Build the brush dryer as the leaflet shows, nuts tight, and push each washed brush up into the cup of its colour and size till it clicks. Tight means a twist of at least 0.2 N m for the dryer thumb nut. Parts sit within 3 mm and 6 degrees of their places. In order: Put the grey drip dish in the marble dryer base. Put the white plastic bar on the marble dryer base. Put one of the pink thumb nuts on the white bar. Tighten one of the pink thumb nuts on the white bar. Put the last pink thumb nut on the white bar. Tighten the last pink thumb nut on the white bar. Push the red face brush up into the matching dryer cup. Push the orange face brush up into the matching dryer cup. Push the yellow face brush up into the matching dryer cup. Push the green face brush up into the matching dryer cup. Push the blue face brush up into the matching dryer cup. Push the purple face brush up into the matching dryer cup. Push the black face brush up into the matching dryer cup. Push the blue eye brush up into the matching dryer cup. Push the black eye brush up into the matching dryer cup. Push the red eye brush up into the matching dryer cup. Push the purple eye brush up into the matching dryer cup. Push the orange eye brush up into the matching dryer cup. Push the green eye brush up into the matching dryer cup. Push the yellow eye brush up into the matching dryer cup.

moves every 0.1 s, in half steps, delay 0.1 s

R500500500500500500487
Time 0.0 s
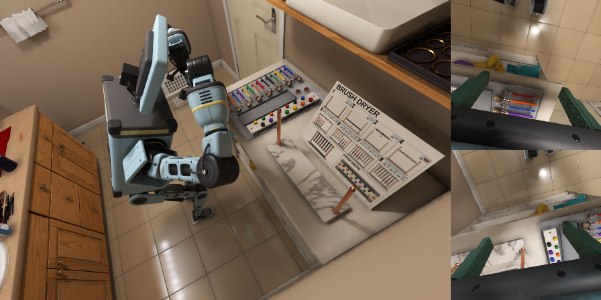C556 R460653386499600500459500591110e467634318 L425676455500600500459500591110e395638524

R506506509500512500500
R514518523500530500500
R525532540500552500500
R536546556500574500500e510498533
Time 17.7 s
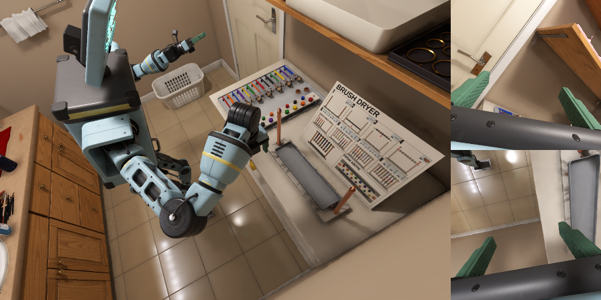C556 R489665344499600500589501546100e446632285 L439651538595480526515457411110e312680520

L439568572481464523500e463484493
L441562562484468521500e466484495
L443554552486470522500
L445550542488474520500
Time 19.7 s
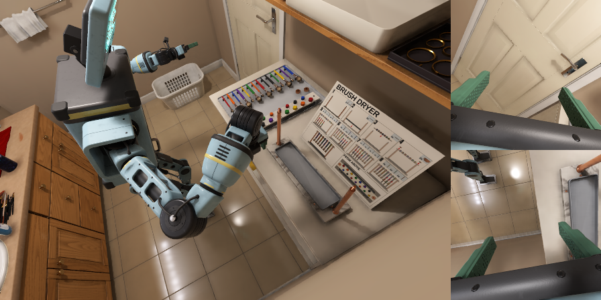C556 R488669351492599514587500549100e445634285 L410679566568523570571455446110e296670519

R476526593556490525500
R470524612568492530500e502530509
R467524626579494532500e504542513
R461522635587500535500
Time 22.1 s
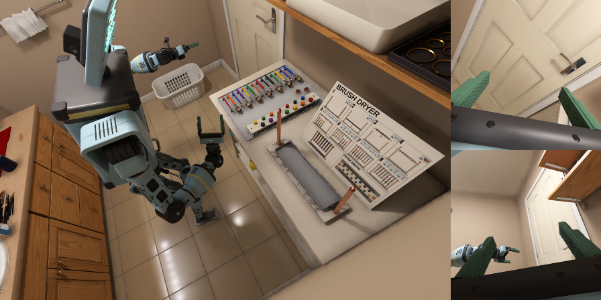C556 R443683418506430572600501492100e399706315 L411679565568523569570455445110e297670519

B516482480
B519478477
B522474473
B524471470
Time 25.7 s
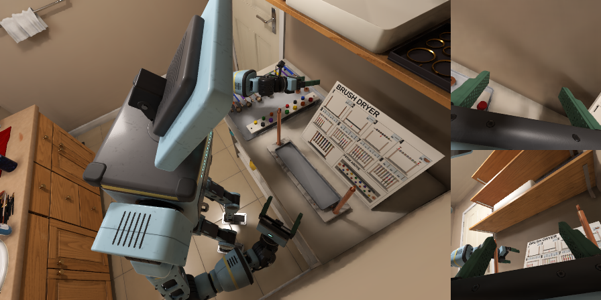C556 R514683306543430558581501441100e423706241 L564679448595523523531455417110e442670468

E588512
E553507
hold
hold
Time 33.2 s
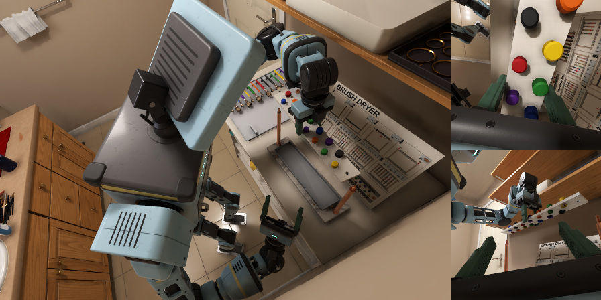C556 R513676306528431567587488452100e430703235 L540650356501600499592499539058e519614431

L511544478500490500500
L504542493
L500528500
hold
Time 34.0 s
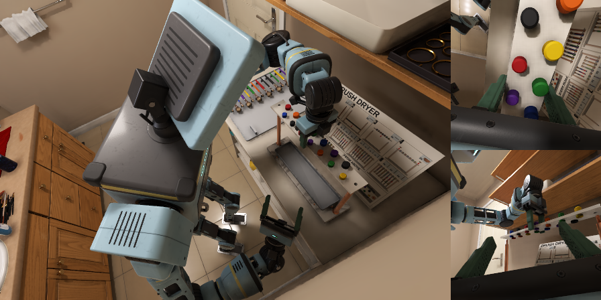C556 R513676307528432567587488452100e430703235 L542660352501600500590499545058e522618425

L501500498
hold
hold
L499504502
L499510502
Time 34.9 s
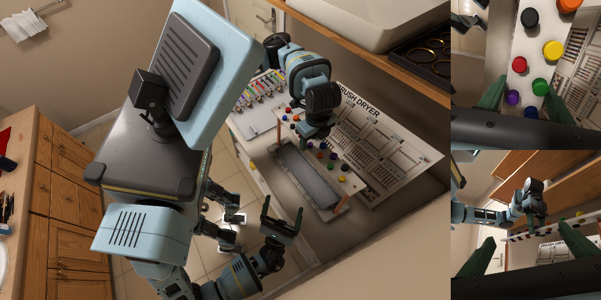C556 R513676307528432567587488452100e430703235 L542664351501600500590499545058e522620425

L500514500
L500512500
L500508500
hold
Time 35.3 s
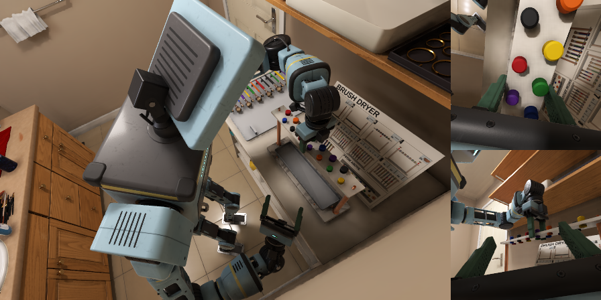C556 R513676307528432567587488452100e430703235 L542668351501600500590499545058e522622425

hold
L500502500502500501514
hold
hold
hold
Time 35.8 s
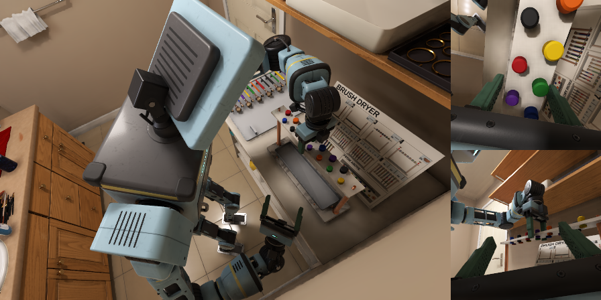C556 R513676307528432567587488452100e430703235 L542668351500600500590499545072e523622425

L499488502
L499466502
L499444502498500499468e496466502
L496434507
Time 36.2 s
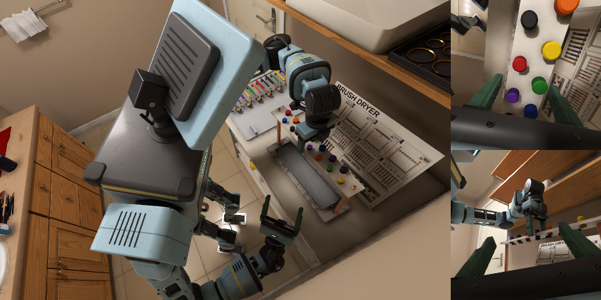C556 R513676307528432567587488452100e430703235 L542665352500600500590499545072e522621425

L486444522500504500500
L476466544498508499500
L464488571497510498500
L452494595497512498500
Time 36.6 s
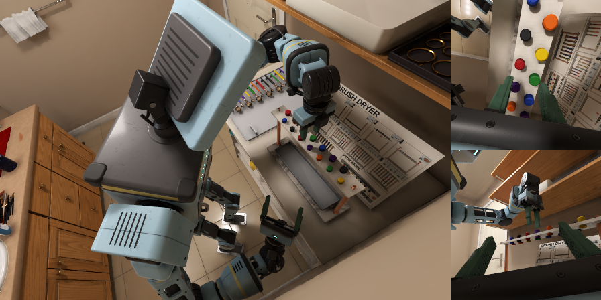C556 R513676306528431567587488452100e430703234 L539653356501600499591499542040e520615430

L448498609498514499500
L451502615500512500500e418512605
L458510619e408516598
L466518622502502504500e401522590
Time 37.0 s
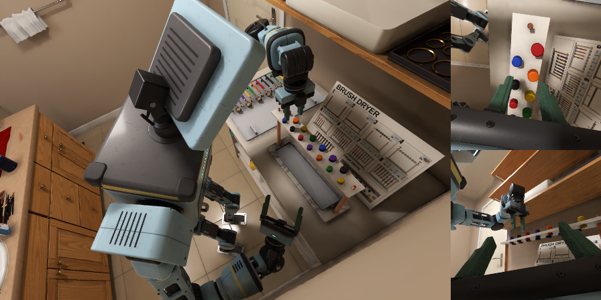C556 R513676307528432567587488452100e430703234 L529653379503600497594498534040e506618452

L481534620506494506500e407526572
L498548616508486507500
L517562606511476509500
L534572598513466510500
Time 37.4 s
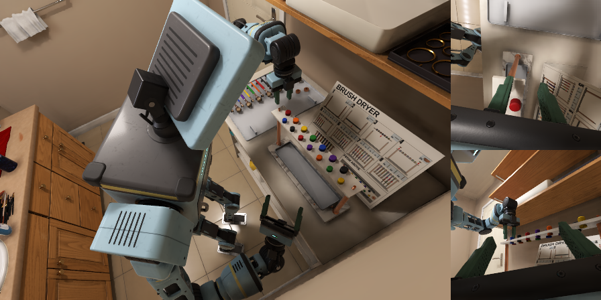C556 R513676307528432567587488452100e430703235 L525660405500600500593500537040e486623468

L547576592511460509500
L555572590508458507500
L557566591505458503500
L556564593503458499500
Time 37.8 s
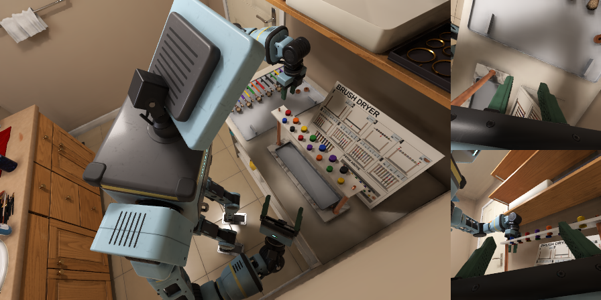C556 R513676307528432567587488452100e430703235 L535676426492599506579503562040e481628471

L558562596501458498500
L561558596500458496500e509506496
L564556595501456494500
L565554598501456491500
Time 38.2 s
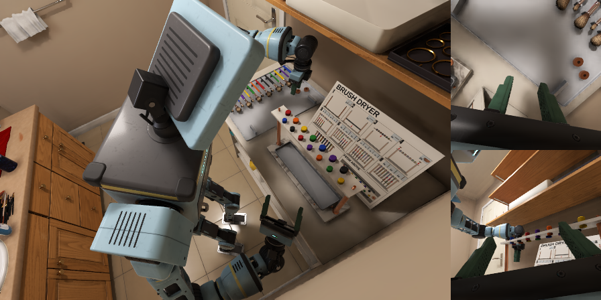C556 R513676307528432567587488452100e430703235 L547689446490599504556503583040e481630471

L565552598499456490500
L565552598500456488500
L562550591500460488500
L554548577499466490500
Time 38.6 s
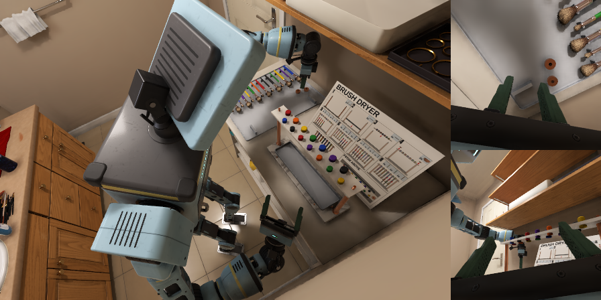C556 R513676307528432567587488452100e430703235 L561700468495600501526501596040e487634468

L539548554501474491500
L525548529501486494500
L513536510
L506518501501498498500
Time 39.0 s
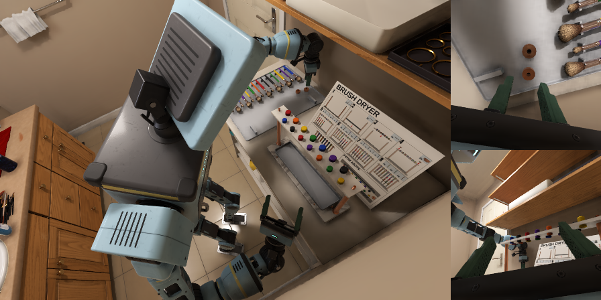C556 R513676307528432567587488452100e430703235 L569711480500600499508501600040e496640461

hold
hold
L500514500
L498530503
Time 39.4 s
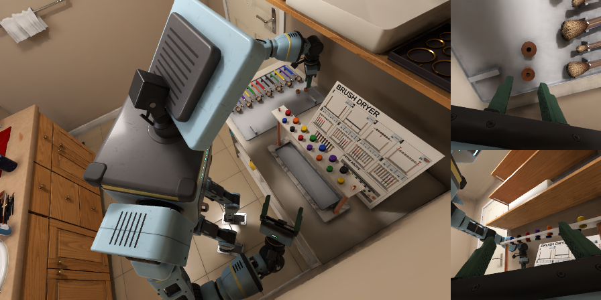C556 R513676307528432567587488452100e430703235 L569713480501600500507500600040e497641460

L498542503
L501546503501500498500e510514487
L500542500
L502530501
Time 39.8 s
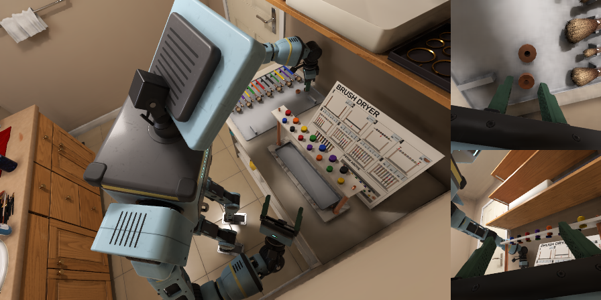C556 R513676307528432567587488452100e430703235 L569721481501600500507500600040e498644458

L500518500
hold
hold
L500498500500500500460
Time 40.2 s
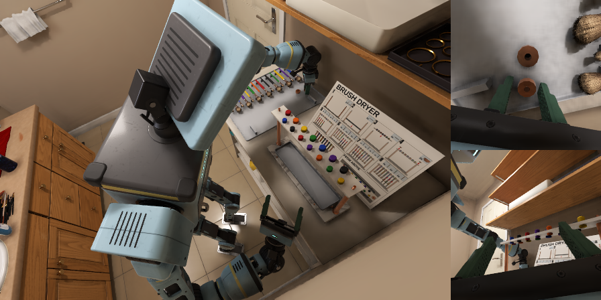C556 R513676307528432567587488452100e430703235 L569726481501600500507500600040e500646456

hold
hold
hold
hold
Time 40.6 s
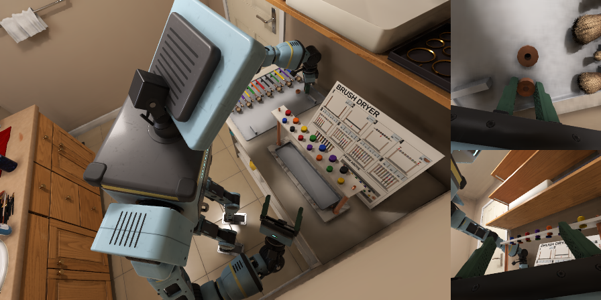C556 R513676307528432567587488452100e430703235 L569725481501600500507500600026e500646456

hold
L500478500
L499456497
L495442490500496500500
L490442475500490500500
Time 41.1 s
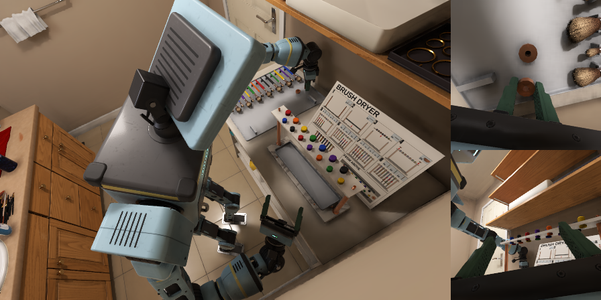C556 R513676307528432567587488452100e430703235 L569719481501600501507499600026e498644458

L482444452499482502500
L475448429499476502500
L468444410499468502500
L461438402499464502500
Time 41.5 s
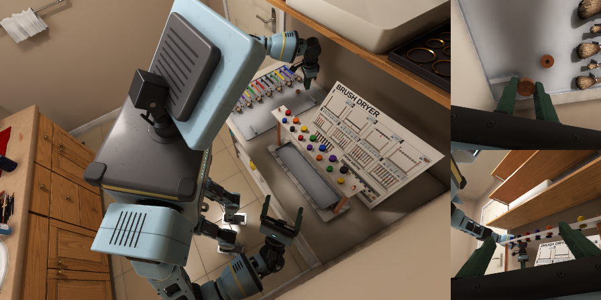C556 R513676307528432567587488452100e430703235 L564707469501600501492499600026e490637466

L458434400499462502500
L458434400500460500500e476476513
L455436400501458498500e479478511
L453436401502456497500e486482508
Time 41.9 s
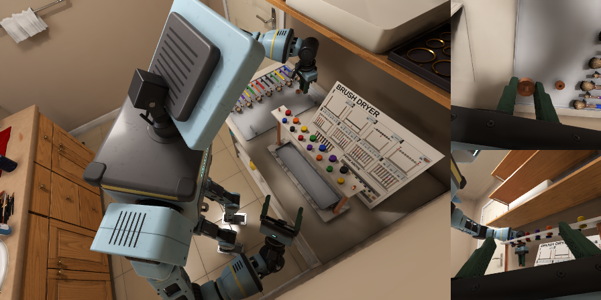C556 R513676307528431567587488452100e430703235 L555693447502600501463499593026e482632471

L449438406503454495500
L448432408504452493500
L445430410505448496500
L444430412503446499500
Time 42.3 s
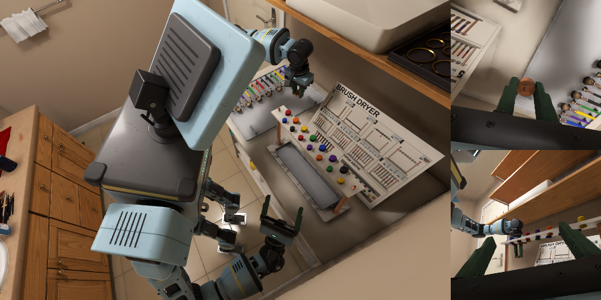C556 R513676307528431567587488452100e430703235 L544679427506600505434500575026e480629472

L445426413500446500500
L444422415497444501500
L445418417493442503500
L447418421491444504500e540462473
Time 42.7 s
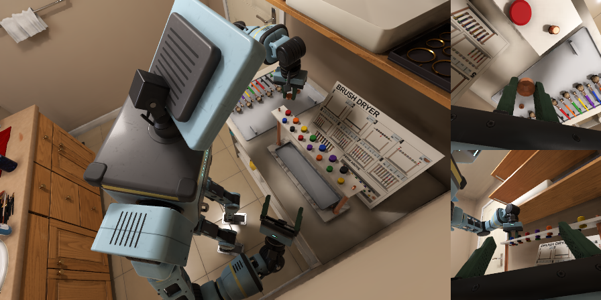C556 R513676307528431567587488452100e430703235 L531663409504600507409501542026e486625468

L455428431491450504500
L463444445492460502500
L476472462493472503500
L487502478496484502500
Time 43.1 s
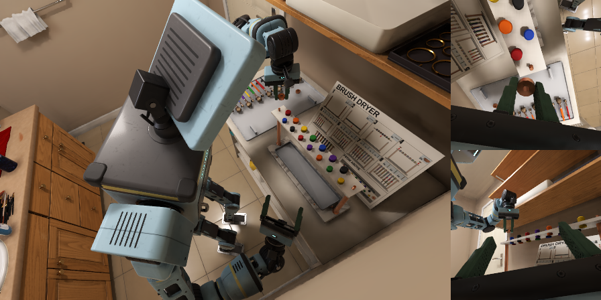C556 R513676307528431567587488452100e430703235 L522649396502600502400501509026e493618463

L495528490497492501500
L498538496
L500526500
L500508500
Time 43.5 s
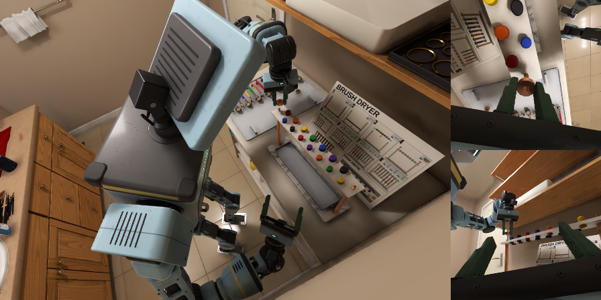C556 R513676307528432567587488452100e430703235 L521655394501600500400501504026e494619463

hold
hold
L499510502
L496518502
L497522501
